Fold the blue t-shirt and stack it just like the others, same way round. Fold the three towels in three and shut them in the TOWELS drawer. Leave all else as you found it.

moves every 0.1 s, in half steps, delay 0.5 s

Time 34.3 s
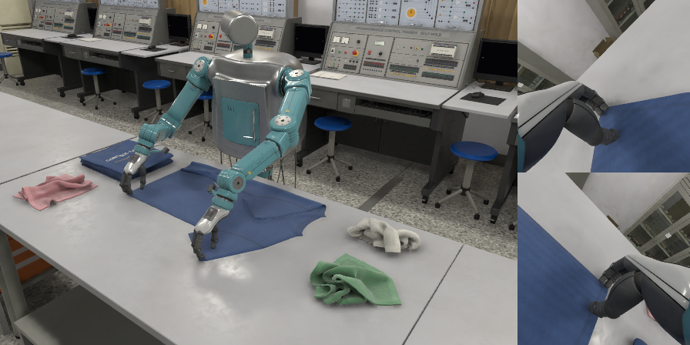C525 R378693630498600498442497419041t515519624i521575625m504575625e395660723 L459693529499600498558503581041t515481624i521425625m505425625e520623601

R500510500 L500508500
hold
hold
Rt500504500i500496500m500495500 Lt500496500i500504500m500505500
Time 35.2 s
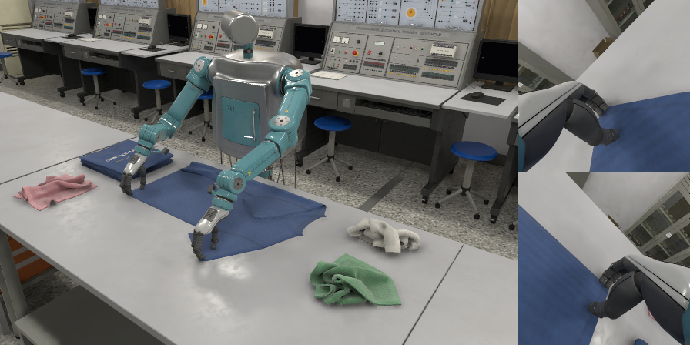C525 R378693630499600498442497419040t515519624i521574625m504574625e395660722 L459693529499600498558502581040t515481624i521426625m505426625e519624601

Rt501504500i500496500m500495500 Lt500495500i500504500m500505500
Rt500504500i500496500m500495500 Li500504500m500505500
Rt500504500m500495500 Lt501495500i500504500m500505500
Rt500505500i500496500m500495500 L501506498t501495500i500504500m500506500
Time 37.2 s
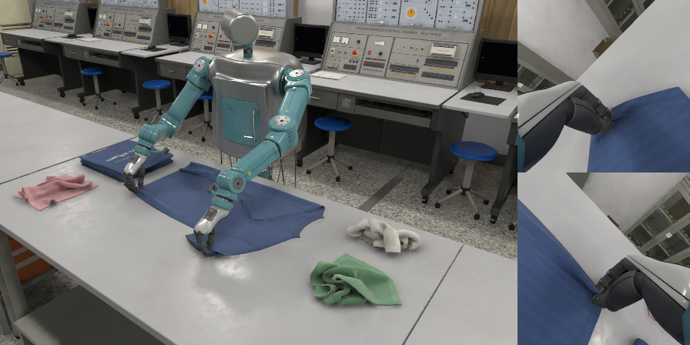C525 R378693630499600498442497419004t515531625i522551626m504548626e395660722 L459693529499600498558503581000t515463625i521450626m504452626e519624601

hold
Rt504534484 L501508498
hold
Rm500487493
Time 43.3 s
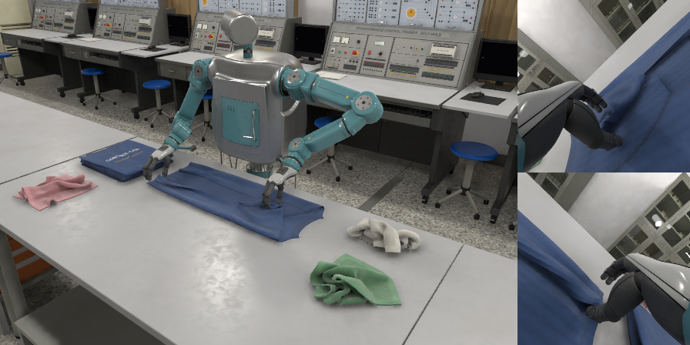C525 R394690651479593470446463425061t516508624i521585625m504585625e405667755 L510689596484596478556527578060t515491624i521416625m504416626e593609622

R502476501506500494500 L498476499503500497500
R499466497506500494500 L494466494506500496500
R493456491508500494500 L486454480506500496500
R490456486510500495500 L478450471505500498500
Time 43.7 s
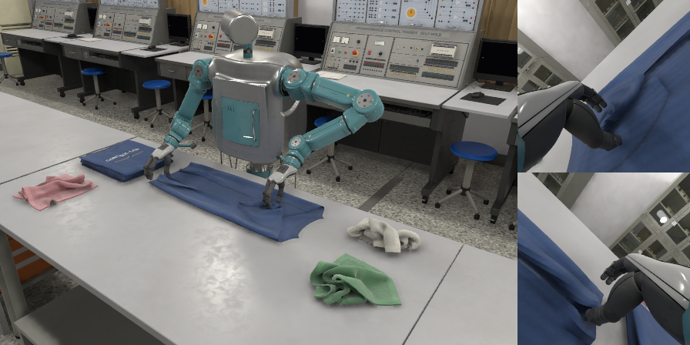C525 R395688652482595475445469423064t515506624i521585625m504585625e404667754 L511687597486597481557523579060t515491624i521415625m504416626e594607623

R489460482508500494500 L474454466505500498500
R488466481509500493500 L471462460503500497500
R484474480509500493500 L469470460503500497500
R483482477508500494500 L469476460506500496500
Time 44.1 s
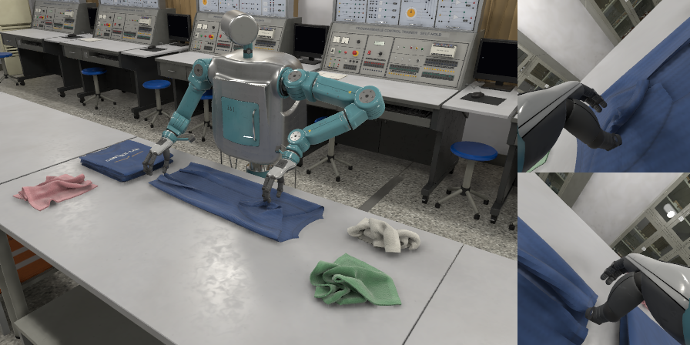C525 R395682652485597479443475422061t515508624i521585625m504585625e401666748 L510680595489598484557519580060t515490624i521415625m504416626e595605624

R484486478506500496500 L471482462506500496500
R486488478506500496500 L472486465e472500471
R486490480506500496500 L474488466503500499500e472502476
R488494485 L479490474503500499500e479504482
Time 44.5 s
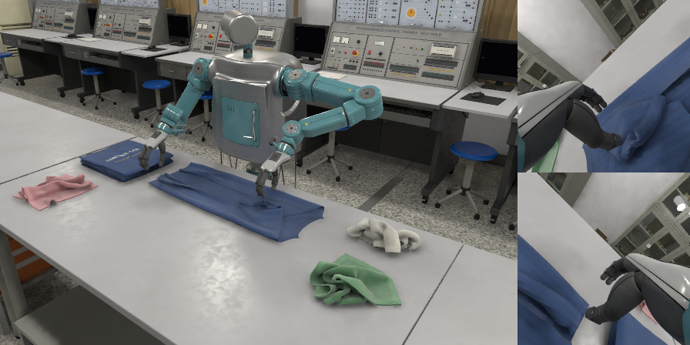C525 R392674648490599486442483420061t515508624i521585625m504585625e397664738 L504672587491599487558516580060t515490624i521415625m504416626e592605620

R494498492 L491498490e489500490
Re492496497 Le497498497
hold
hold
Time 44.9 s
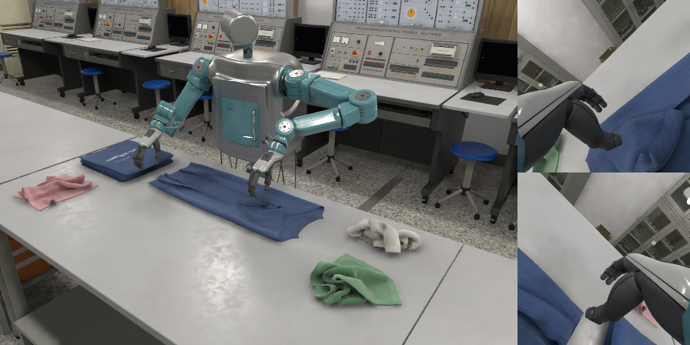C525 R388672643494599491442489419061t515508624i521585625m504585625e395662731 L497668579493599491558511581060t515490624i521415625m504416626e587606615

hold
hold
R499506497 L500508494
R500510494 L500516487
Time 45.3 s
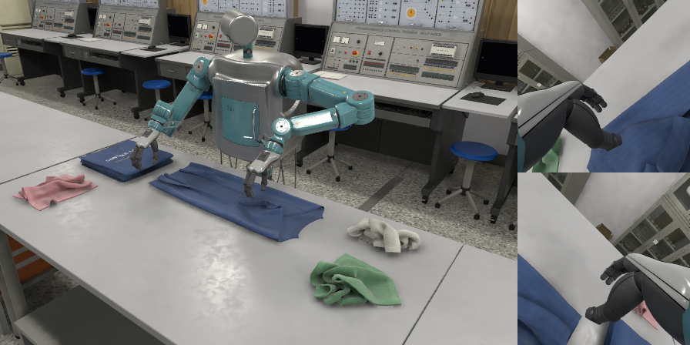C525 R388671642494599491442489419061t515508624i521585625m504585625e394661730 L497668578493599492558511581060t515490624i521415625m504416626e585606614

R501514492 L499520485
R501514492499500502500 L498520487497500501500
R501516492 L500520487
R501516492 L500520487
R501518492497500501500 L499522485
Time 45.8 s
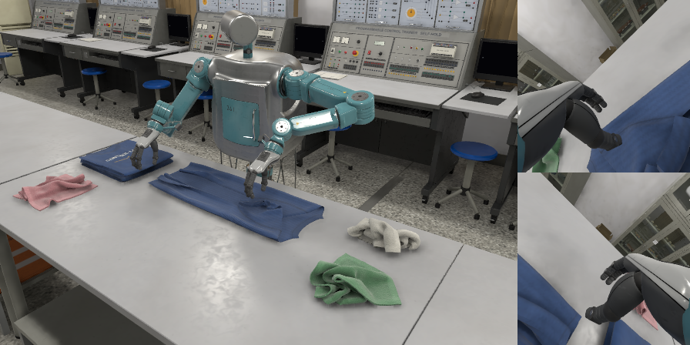C525 R388672642494599491442489419061t515508624i521585625m504585625e394661730 L497669578493599491558511581060t515490624i521415625m504416626e585607613

R503520492 L500522487497500501500
R503522492 L501524490
R500522494499500502500 L501526492
R500526494 L501530492
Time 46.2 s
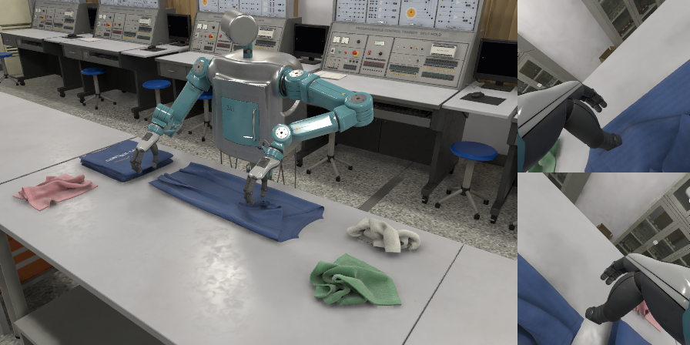C525 R388675640493599491442488419061t515508624i521585625m504585625e395662730 L497673575493599490558512581060t515490624i521415625m504416626e584608612

R502530494 L500532494
R502532494 L502534494
R502532494 L502534494
R501526496 L503528497
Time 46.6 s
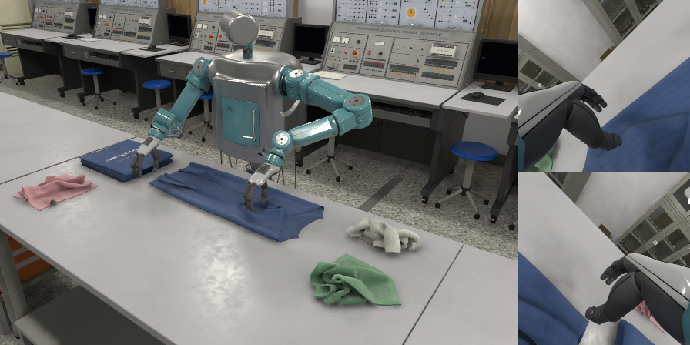C525 R388680638492599490442487420061t515508624i521585625m504585625e397663730 L497679572492599489558513580060t515490624i521415625m504416626e582610612

R502518501 L502518501
R505510504 L504510508
R507506509 L505506516
R510504514 L510504527499498502500
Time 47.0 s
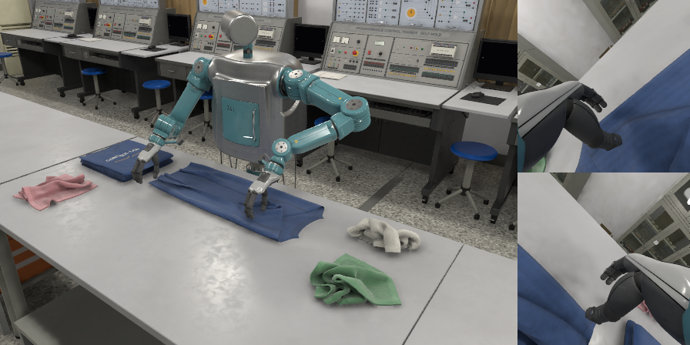C525 R389687637492599490442487419061t515508624i521585625m504585625e399665731 L497686570492599489558513580060t515490624i521415625m504416626e580613611

R512502519 L512504534
R512500519 L511502536500500500500
R512500519 L512500538
R514500520 L513500543
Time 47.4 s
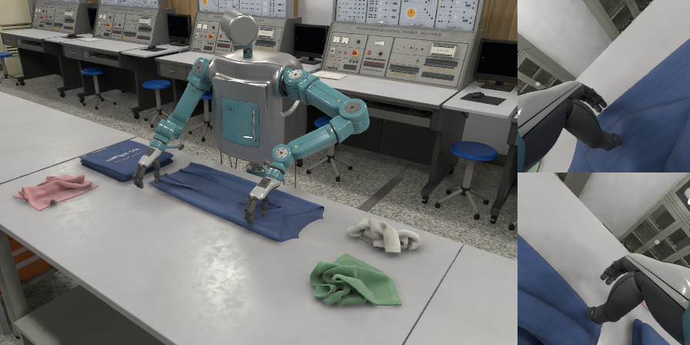C525 R390690638492599489442487420061t515508624i521585625m504585625e400665733 L497689572492599489558513580060t515490624i521415625m504416626e581613611

R516500522 L514500545
R516498522 L514500545
R514498522 L514500545
R514498520 L513500543
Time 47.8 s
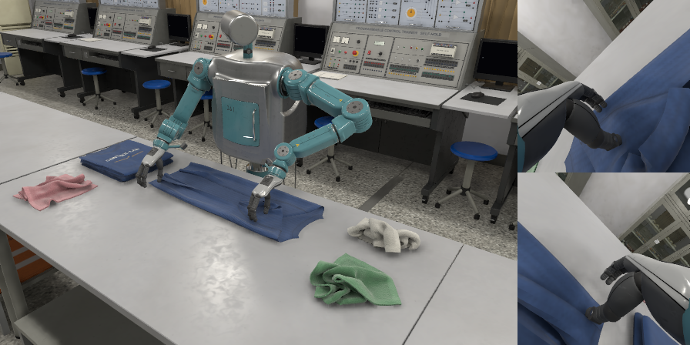C525 R392690642492599489442487420061t515508624i521585625m504585625e401666736 L500689579492599489557514581060t515490624i521415625m504416626e584613613

R514496520 L513500543
R516496522 L515500543
R516494522 L517500544
R516492520 L514498539503500499500
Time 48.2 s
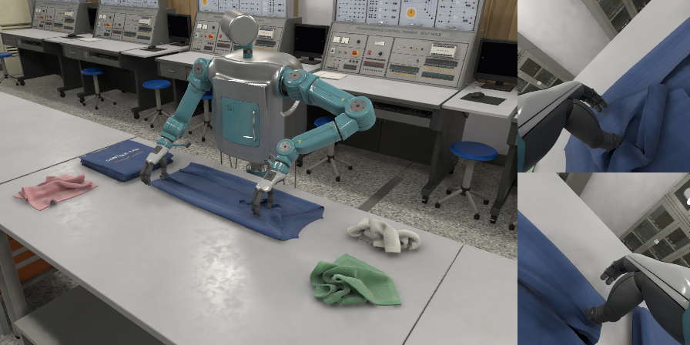C525 R396690646492599489442486420061t515509624i521585625m504585625e402667740 L503689589492599489557514581060t515490624i521415625m504416626e587612616

R514488520 L510496533
R511486517501500498500 L502492518503500497500
R508486513503500497500e492494499 L496488505506500496500
R507482511506500496500 L489480494506500496500
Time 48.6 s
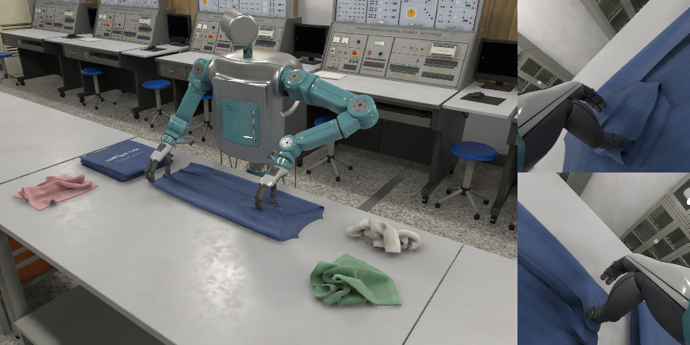C525 R398689650492599489442487420061t515509624i521585625m504585625e403668744 L506689597492599489557514581060t515490624i521415625m504416626e590611618

R506478508506500496500 L487474487506500496500
R506476506506500496500 L486472485505500498500
R505476504505500498500 L484472484505500498500
R505478504505500498500 L482472483503500497500
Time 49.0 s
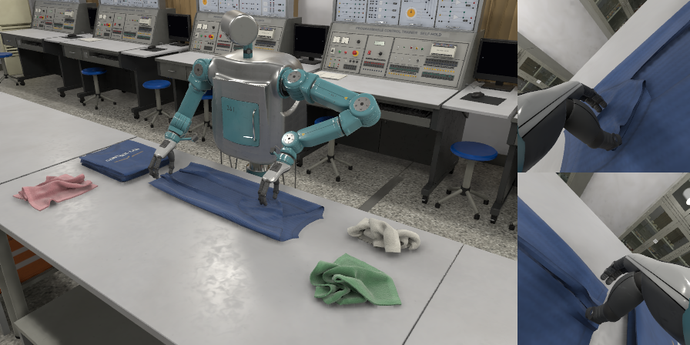C525 R402686655493599490442488419061t515509624i521585625m504585625e403667746 L507687603494599491558511581060t515490624i521415625m504416626e590610619

R502478505505500498500 L482476483503500497500
R502478505503498497500 L481478483
R503480503503500497500 L476478483503500499500
R503480503503500497500 L476480483503500497500
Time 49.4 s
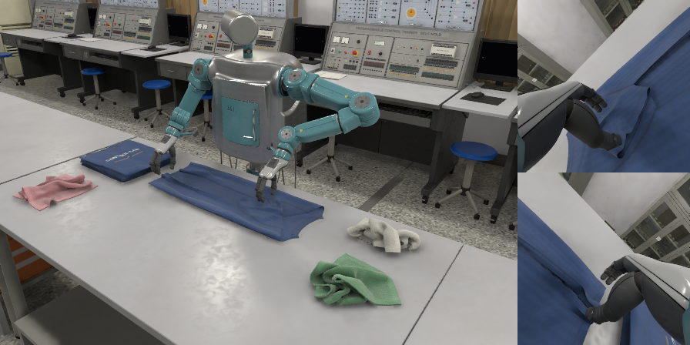C525 R403682656495600494442492419061t515509624i521585625m504585625e401667742 L505682600496600495558507581060t515490624i521415625m504416626e589609618

R501480503503500497500 L475480481e477498480
R501480503503500499500 L474482483503500499500
R501482503503500499500 L474482483
R503482503503500497500 L476484483503500499500
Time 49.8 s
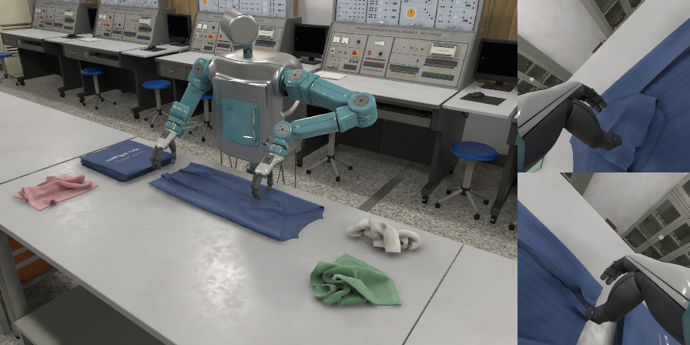C525 R404677657497600497442496419061t515509624i521585625m504585625e400666739 L501677597498600497558504581060t515490624i521415625m504416626e587610615

R503484503 L477484486
R500490500502500501500 L484488490
R500496500502500501500
hold
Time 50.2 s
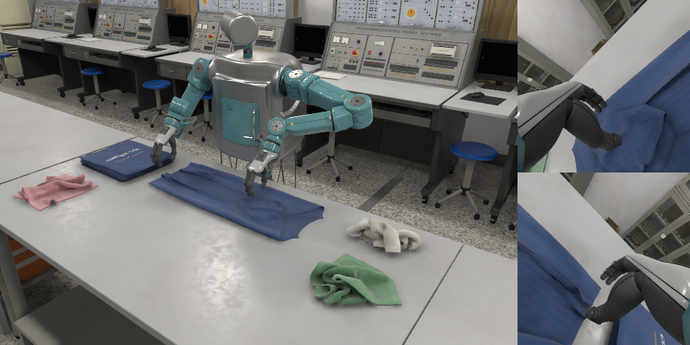C525 R404672658499600499442498419061t515509624i521585625m504585625e400666736 L495673593499600499558501582060t515490624i521415625m504416626e582610611

hold
hold
hold
B498497499
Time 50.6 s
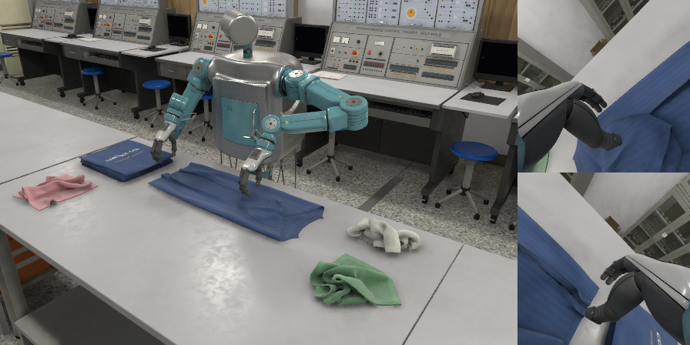C525 R404670658500600500442500419061t515509624i521585625m504585625e399665733 L491670591500600500558500581060t515490624i521415625m504416626e579610609

B495488494
B491474488
B487462483
B483452479
B481447476
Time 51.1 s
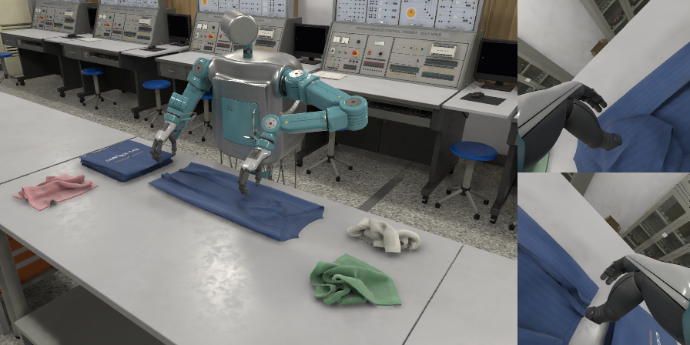C525 R404670659500600501442500419061t515509624i521585625m504585625e399665734 L491671591500600500558500581060t515490624i521415625m504416626e579610610

B480445474
B480446475
B482450478
B485458481
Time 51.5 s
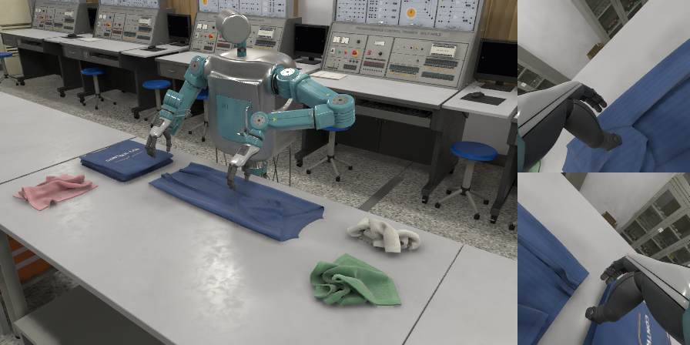C525 R390670681500600501437500422061t515509624i521585625m504585625e391665752 L473670608500600500563500578060t515490624i521415625m504416626e564610619

B489469485
B493482491
hold
hold
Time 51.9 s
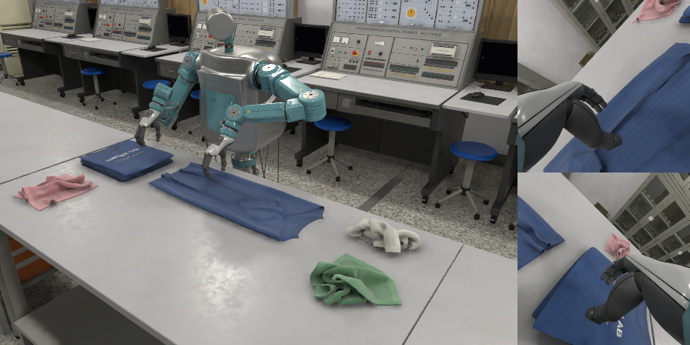C525 R373670710500600500431500427061t515509624i521585625m504585625e379665782 L450670632500600500568500573060t515490624i521415625m504416626e542610636

hold
hold
hold
hold
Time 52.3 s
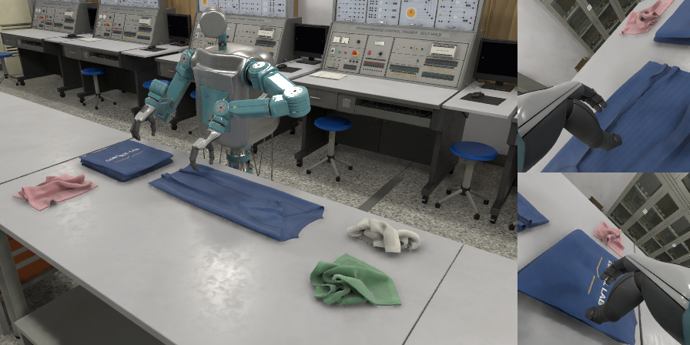C525 R369670719500600500430500429061t515509624i521585625m504585625e376665794 L444670639500600500570500571060t515490624i521415625m504416626e533610643

hold
R505500498500496500500t500505500i500495500m500496500 L494500500500504500500t500496500i500504500m500504500
R511500493500492500500t500506500i500494500m500495500 L487500502500508500500t500495500i500505500m500505500
R514500490500488500500m500495500 L483500500500508500500i500505500m500505500
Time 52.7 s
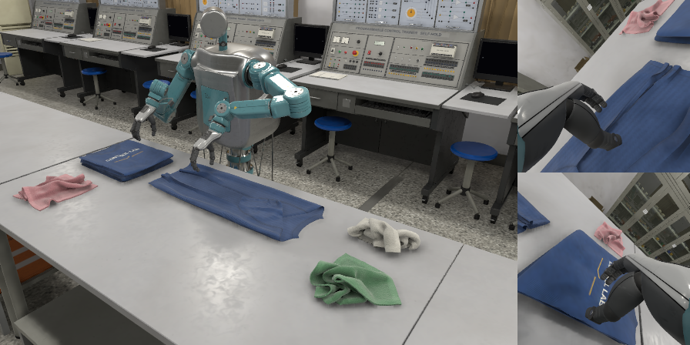C525 R369670718500600500430500429061t515509624i521585625m504585625e376665793 L445670638500600500570500571060t515490624i521415625m504416626e534610642

R516500491500488500500t500505500i500495500m500495500 L483500500500510500500t500496500i500505500m500505500
R516500491500486500500t500503500i500498500m500499500 L482500502500512500500t500499500i500501500m500501500
R518500489500486500500t501512499i500493499m500496499 L480500502500512500500t500492499i500505500m500503499
R521500488500484500500t500499500i500500501m500499500 L478500501500512500500t500499500i500502500m500501500
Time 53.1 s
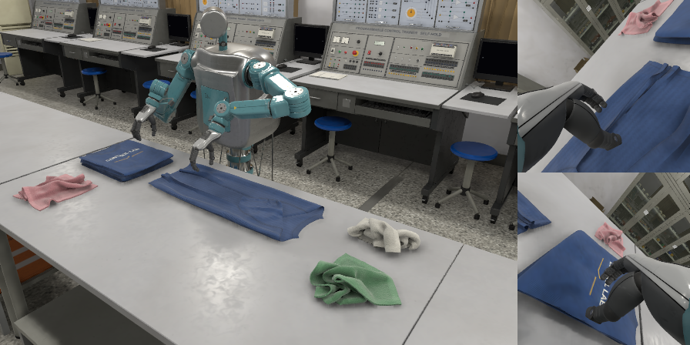C525 R370670718500600501432500427054t515512624i521581625m504582625e376665793 L443670638500600500572500569054t515488624i521418625m504418626e533610642

R522500486500482500500t500507500i500495500m500496500 L476500502500514500500t500496500i500504500m500503500
R524502485498480499500t499496501i500502501m500500501 L474500502500516500500t500501500i500499500m500501500
R527502484499478497500i500501500 L472500503499518502500i500499500
R529502483501476498500m500501500 L470502502499520502500
